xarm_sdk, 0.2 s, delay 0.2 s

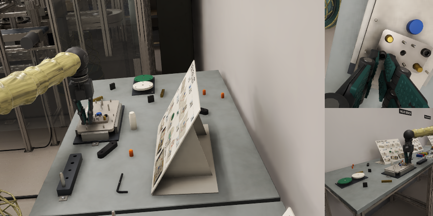R 560 -398 77, 1 1 -100, 90 -43 1, 12. Base. Camera 227 -1653 672, 42 80 -42, 86 -50 -8
arm.set_servo_cartesian([560.3, -398.2, 77.4, 179.6, -0.7, 64.7])
arm.set_gripper_position(91)
base.move(0.0, 0.0, 0.0)

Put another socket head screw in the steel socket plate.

arm.set_servo_cartesian([556.2, -394.6, 74.9, 180.1, -0.4, 48.9])
arm.set_gripper_position(1)
